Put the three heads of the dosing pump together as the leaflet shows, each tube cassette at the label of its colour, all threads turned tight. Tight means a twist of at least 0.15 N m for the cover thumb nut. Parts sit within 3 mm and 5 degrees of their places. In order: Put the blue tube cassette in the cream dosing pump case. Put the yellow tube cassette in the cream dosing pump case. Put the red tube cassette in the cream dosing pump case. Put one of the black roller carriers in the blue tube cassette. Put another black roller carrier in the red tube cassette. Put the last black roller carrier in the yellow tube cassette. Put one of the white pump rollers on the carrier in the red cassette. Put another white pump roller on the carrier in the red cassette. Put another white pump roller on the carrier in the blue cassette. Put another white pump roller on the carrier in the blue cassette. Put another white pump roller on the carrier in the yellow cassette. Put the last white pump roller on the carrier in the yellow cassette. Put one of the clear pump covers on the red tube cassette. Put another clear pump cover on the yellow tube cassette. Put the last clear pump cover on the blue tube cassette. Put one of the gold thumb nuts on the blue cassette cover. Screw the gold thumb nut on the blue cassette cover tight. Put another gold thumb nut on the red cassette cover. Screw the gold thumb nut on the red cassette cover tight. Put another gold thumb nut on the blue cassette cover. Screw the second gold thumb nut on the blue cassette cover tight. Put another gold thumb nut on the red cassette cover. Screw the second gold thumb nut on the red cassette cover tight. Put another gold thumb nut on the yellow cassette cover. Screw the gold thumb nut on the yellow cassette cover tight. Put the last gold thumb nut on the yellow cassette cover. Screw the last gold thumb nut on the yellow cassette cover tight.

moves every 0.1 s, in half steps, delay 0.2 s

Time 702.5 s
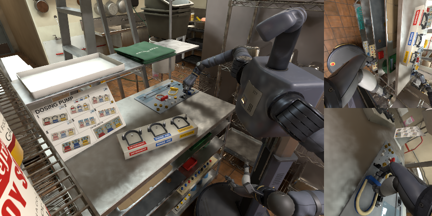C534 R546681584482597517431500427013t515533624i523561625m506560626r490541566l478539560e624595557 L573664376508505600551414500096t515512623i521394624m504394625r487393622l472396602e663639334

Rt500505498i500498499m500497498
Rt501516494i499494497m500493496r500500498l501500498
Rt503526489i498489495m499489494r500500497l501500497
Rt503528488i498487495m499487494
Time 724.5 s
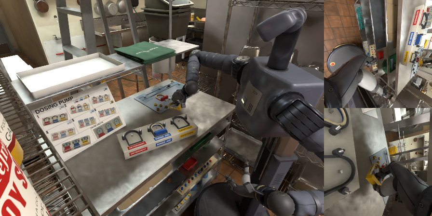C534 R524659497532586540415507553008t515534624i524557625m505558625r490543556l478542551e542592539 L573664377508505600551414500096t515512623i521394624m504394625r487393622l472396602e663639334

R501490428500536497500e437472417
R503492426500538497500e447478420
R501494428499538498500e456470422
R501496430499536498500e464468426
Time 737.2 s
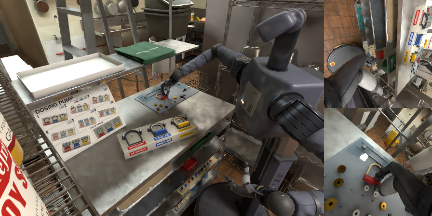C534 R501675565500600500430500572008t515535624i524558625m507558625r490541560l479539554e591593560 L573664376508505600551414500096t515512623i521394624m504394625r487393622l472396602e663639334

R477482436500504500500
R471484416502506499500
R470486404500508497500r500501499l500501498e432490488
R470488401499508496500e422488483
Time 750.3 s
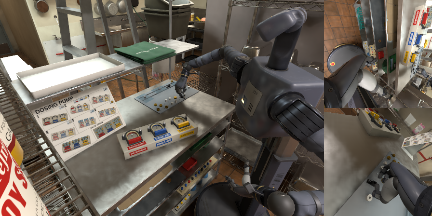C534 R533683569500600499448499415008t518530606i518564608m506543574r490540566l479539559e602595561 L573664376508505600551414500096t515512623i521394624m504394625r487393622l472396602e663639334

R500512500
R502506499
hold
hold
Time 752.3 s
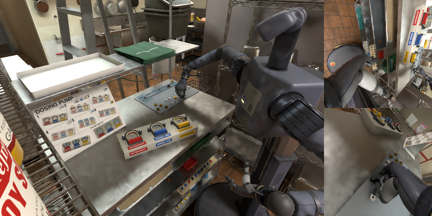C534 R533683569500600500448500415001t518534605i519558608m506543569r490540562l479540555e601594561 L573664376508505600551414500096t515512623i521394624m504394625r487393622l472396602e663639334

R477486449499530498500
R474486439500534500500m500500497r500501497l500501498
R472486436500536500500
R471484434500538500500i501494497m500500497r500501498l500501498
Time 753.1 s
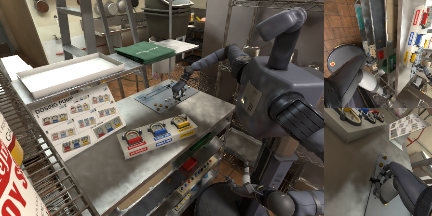C534 R522677544501600500413501451001t518534606i519558608m507543564r490541557l478541551e611591560 L573664376508505600551414500096t515512623i521394624m504394625r487393622l472396602e663639334

R478488446500530500500
R479490448500530500500m500501499r500502499
R476490447498530501500
R476488445500532500500
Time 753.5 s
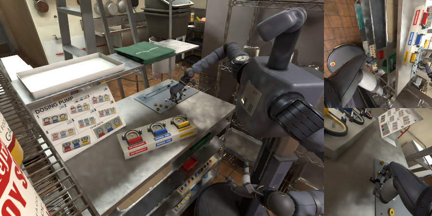C534 R518675533500600500405500469001t518534606i519558608m507545563r490542556l478542551e607588560 L573664376508505600551414500096t515512623i521394624m504394625r487393622l472396602e663639334

R473486440500536500500
R470486437501538502500
R470486437501540502500
R470484437500540500500
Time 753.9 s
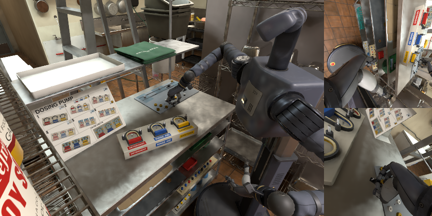C534 R512672520500600500400500494002t518534606i519558608m507545562r490543556l478542550e599591561 L573664376508505600551414500096t515512623i521394624m504394625r487393622l472396602e663639334

R469484435500538500500
R471486434500538500500
R472486436500538500500e392508471
R472486436500538500500e393504465
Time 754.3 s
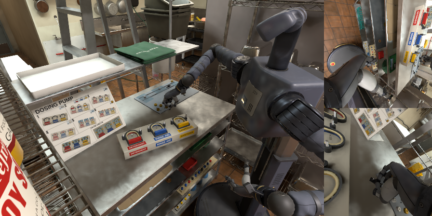C534 R506669506500600500403500524002t518534606i519558608m507545562r490543556l478542550e579593558 L573664376508505600551414500096t515512623i521394624m504394625r487393622l472396602e663639334

R471486434500536500500e391506453
R473488434500536500500e394506444
R472486436500538500500
R472486436500538500500
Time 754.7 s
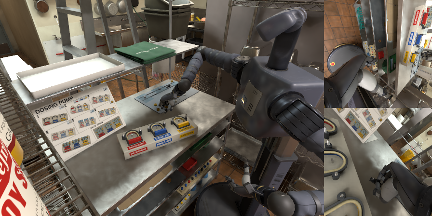C534 R499666491499600500413499550002t518534606i519558608m507545562r490543556l478542550e556595549 L573664376508505600551414500096t515512623i521394624m504394625r487393622l472396602e663639334

R472486436502536499500e411498423
R472486436502536499500e418492419
R471484434500538500500
R473492434500536500500
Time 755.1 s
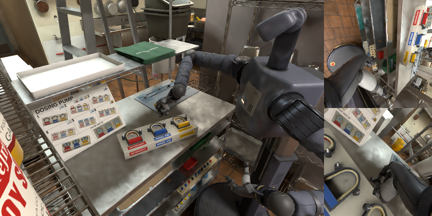C534 R492662475499600500433499575002t518534606i519558608m507545562r490543556l478542550e537595532 L573664376508505600551414500096t515512623i521394624m504394625r487393622l472396602e663639334

R474502439500534500500e449514420
R477516449500530500500e457502424
R483532462500522500500e470504440
R490532477500512500500e484510464
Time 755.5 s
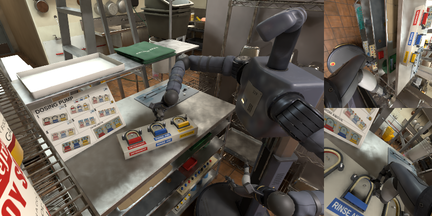C534 R488663464500600500452499588002t518534606i519558608m507545562r490543556l478542550e525596515 L573664376508505600551414500096t515512623i521394624m504394625r487393622l472396602e663639334

hold
R500504500
R501500502
hold
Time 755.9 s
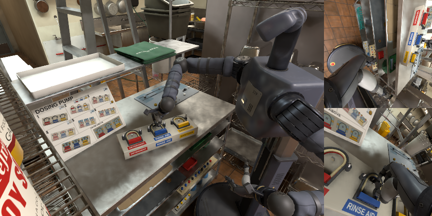C534 R486668461500600500457499590002t518534606i519558608m507545562r490543556l478542550e523598510 L573664376508505600551414500096t515512623i521394624m504394625r487393622l472396602e663639334

hold
hold
hold
hold
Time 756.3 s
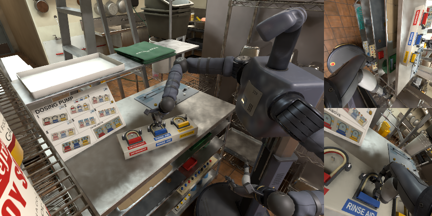C534 R486668461500600500457499590002t518534606i519558608m507545562r490543556l478542550e523598510 L573664376508505600551414500096t515512623i521394624m504394625r487393622l472396602e663639334

R500506500499500498500
R499510498t499504499
R499510498499498498500
R499508498
R500506500
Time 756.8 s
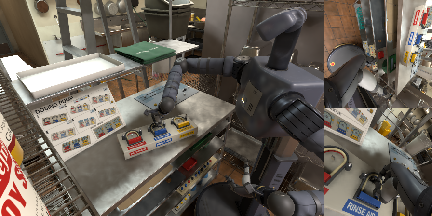C534 R486669461501600500456501590002t517534606i519558608m507545562r490543556l478542550e523599510 L573664376508505600551414500096t515512623i521394624m504394625r487393622l472396602e663639334

R500502500
R500502500500496500500
R499502498500492500500
hold
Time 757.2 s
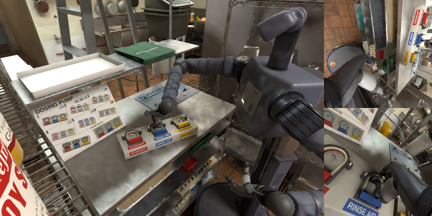C534 R486670461501600500455501589002t517534606i519558608m507545562r490543556l478542550e523599510 L573664376508505600551414500096t515512623i521394624m504394625r487393622l472396602e663639334

R503502500500500500500
R503502500500506500500
R501502502500512500500
R500502503500512500500
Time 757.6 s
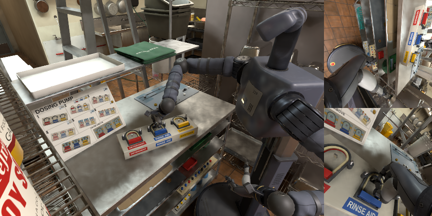C534 R486670461500600500455501589002t517534606i519557608m507545562r490543556l478542550e523599510 L573664376508505600551414500096t515512623i521394624m504394625r487393622l472396602e663639334

R498502501500508500500
R497502500500502500500
R499502498500496500500t501505498
R499502498500490500500
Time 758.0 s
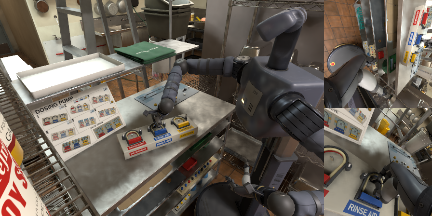C534 R486670461500600500460501591002t517534606i519557608m507545562r490543556l478542550e523600510 L573664376508505600551414500096t515512623i521394624m504394625r487393622l472396602e663639334

R502502499500486500500
R503502500500490500500
R501502502
R500504503500502500500
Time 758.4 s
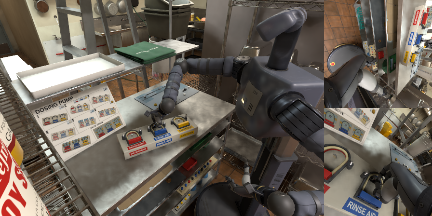C534 R486670461500600500453500588002t517534606i519557608m507545562r490543556l478542550e523599511 L573664376508505600551414500096t515512623i521394624m504394625r487393622l472396602e663639334

R498506501500508500500
hold
hold
hold
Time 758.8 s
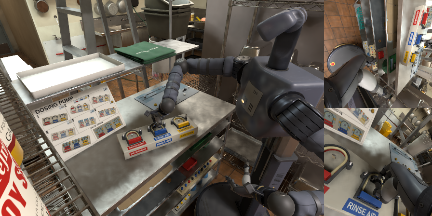C534 R486670461500600500456500590002t517534606i519558607m507545562r490543556l478542550e523600510 L573664376508505600551414500096t515512623i521394624m504394625r487393622l472396602e663639334

R500500500
R500492500
R500486500
R500486500
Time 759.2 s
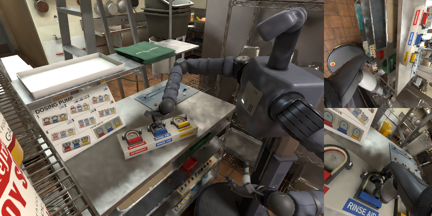C534 R486669461500600500456500590002t517534606i519558608m507545562r490543556l478542550e523600510 L573664376508505600551414500096t515512623i521394624m504394625r487393622l472396602e663639334

R500490500
Re498490497
hold
hold
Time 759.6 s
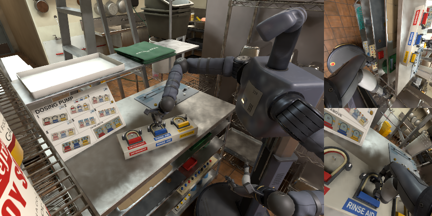C534 R486667461500600500456500590002t517534606i519558608m507545562r490543556l478542550e523598511 L573664376508505600551414500096t515512623i521394624m504394625r487393622l472396602e663639334

hold
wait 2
R500506500498504501500
R501514502498508501500
R500514500498506501500
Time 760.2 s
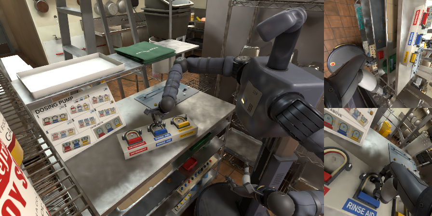C534 R486668461500600499458501591002t517534606i519558608m507545562r490543556l478542550e523598510 L573664376508505600551414500096t515512623i521394624m504394625r487393622l472396602e663639334

R498508501
R498504501500496500500
R498502501500492500500
R500502500500490500500
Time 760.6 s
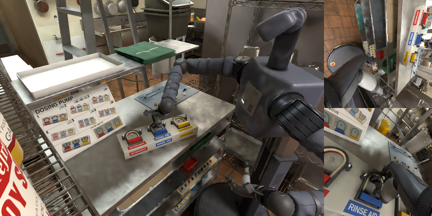C534 R486670461500600499458501591002t517534606i519558608m507545562r490543556l478542550e523599510 L573664376508505600551414500096t515512623i521394624m504394625r487393622l472396602e663639334

R502502499500492500500
R502502499500502500500
R503502500500510500500
R501502502500516500500
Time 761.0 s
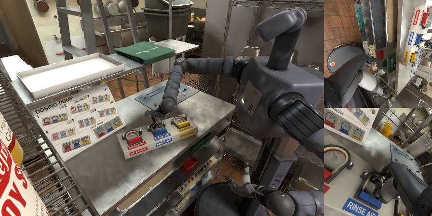C534 R486670461499600499456501590002t517534606i519558608m507545562r490543556l478542550e523599511 L573664376508505600551414500096t515512623i521394624m504394625r487393622l472396602e663639334

R501502502500518500500
R498502501t502505499
R497502500
R499502498499492498500
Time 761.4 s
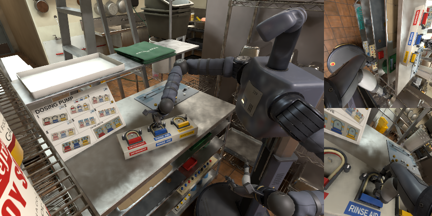C534 R486670461499600499464501593002t518534606i519557608m507545562r490543556l478542550e523600509 L573664376508505600551414500096t515512623i521394624m504394625r487393622l472396602e663639334

R500502497500486500500
R502502499500484500500
R503502500500486500500
R502502503500494500500
